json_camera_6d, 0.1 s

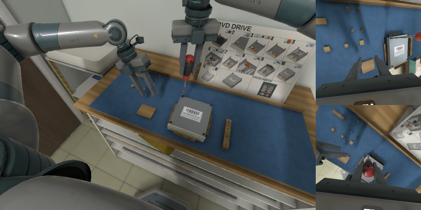R 110 -128 515, 2 64 77, 100 -6 3, 33. L -42 -54 607, 37 71 60, 84 3 -55, 50. Camera 510, 0 -64 -77
{"right": {"position": [0.110, -0.128, 0.515], "rotation": [-0.069, -0.765, 0.640, 0.997, -0.064, 0.031], "gripper": 0.033}, "left": {"position": [-0.042, -0.054, 0.607], "rotation": [0.411, -0.701, 0.583, 0.835, 0.033, -0.549], "gripper": 0.050}}

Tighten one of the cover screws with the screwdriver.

{"right": {"position": [0.110, -0.127, 0.517], "rotation": [0.574, -0.622, 0.533, 0.819, 0.427, -0.384], "gripper": 0.023}, "left": {"position": [-0.042, -0.054, 0.607], "rotation": [0.411, -0.701, 0.583, 0.835, 0.033, -0.549], "gripper": 0.050}}
